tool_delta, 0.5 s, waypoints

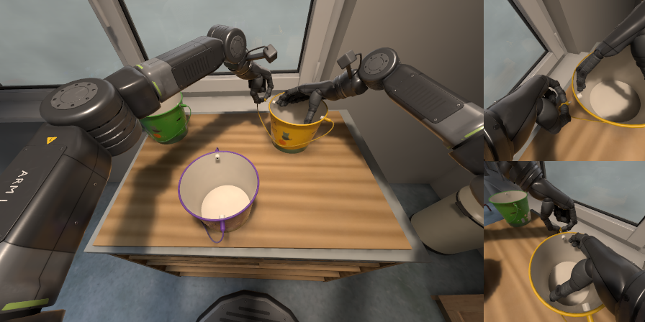R 139 341 438, -52 82 -24, -43 0 90, 96, tips 13 -12 121, 21 122 113, 4 119 115, -12 123 111, -28 116 93. L 57 335 517, 15 98 -10, -56 0 -83, 0, tips 17 -36 106, 21 -54 108, 6 -45 62, -11 -43 56, -22 -42 51. Base. Head 9 34. Camera 462, -3 78 62, 100 4 0

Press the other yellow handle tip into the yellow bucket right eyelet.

R498499505501500500500t502483492i500501500m500505498r499504498l498506495 L515500503501499497500t502490495i500510493r500500500l501501500 B500500500
